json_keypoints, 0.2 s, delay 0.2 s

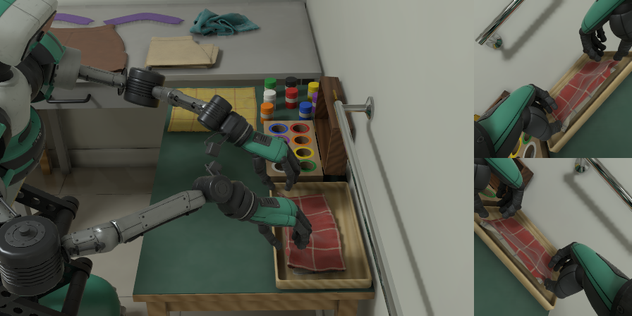R 700 -218 73, 25 0 -97, 94 26 24, 22, tips 15 28 124, 21 65 125, 4 65 125, -12 66 121, -28 68 109. L 696 -37 74, 25 -1 -97, -93 26 -24, 22, tips 15 -28 124, 21 -66 125, 4 -65 125, -13 -66 121, -28 -67 109. Base. Camera 614 -1098 898, -1 82 -58, 100 0 -2
{"right": {"points": [669.8, -217.4, 189.1, 679.8, -223.4, 67.8, 719.3, -212.6, 77.9], "thumb": [14.7, 28.3, 124.1], "index": [21.0, 65.5, 125.2], "middle": [4.2, 65.5, 125.1], "ring": [-12.5, 65.9, 121.4], "little": [-27.6, 68.2, 109.3]}, "left": {"points": [666.0, -35.9, 190.4, 675.7, -31.4, 69.0, 715.4, -42.5, 79.2], "thumb": [15.0, -28.1, 124.0], "index": [21.2, -65.7, 124.9], "middle": [4.0, -65.5, 124.9], "ring": [-12.9, -66.1, 121.5], "little": [-27.6, -67.3, 109.5]}, "base": [0.0, 0.0, 0.000]}

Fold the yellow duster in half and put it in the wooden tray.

{"right": {"points": [655.0, -213.5, 221.2, 644.0, -221.3, 98.6, 699.2, -206.5, 106.2], "thumb": [14.7, 20.5, 124.1], "index": [21.0, 73.4, 125.3], "middle": [4.2, 73.6, 125.0], "ring": [-12.5, 73.8, 121.3], "little": [-27.6, 75.8, 109.3]}, "left": {"points": [650.3, -32.9, 221.9, 639.8, -25.3, 99.1, 694.9, -40.6, 107.1], "thumb": [15.0, -20.3, 124.0], "index": [21.2, -72.8, 124.9], "middle": [3.9, -73.7, 124.9], "ring": [-12.9, -74.1, 121.4], "little": [-27.6, -75.8, 109.5]}, "base": [0.1, 0.0, 0.000]}
